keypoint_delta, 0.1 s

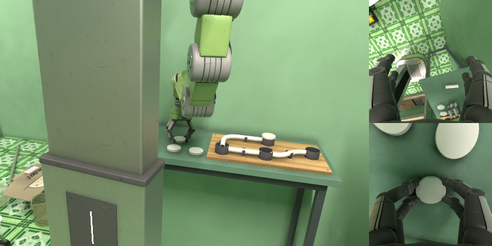R 6 497 1192, 0 100 0, -98 0 -18, 38, tips 19 -27 146, 18 28 146, -18 29 146, -18 -27 146. L -477 287 1259, 0 100 0, 50 0 86, 126, tips 18 74 147, 18 -74 147, -18 -74 147, -18 74 147. Base. Camera 512, 2 34 94, 100 -5 0

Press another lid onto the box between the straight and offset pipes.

R500483500463501493538501506t500541476i500445463m500445463r500555463 L500500500500500500500500500 B500500500
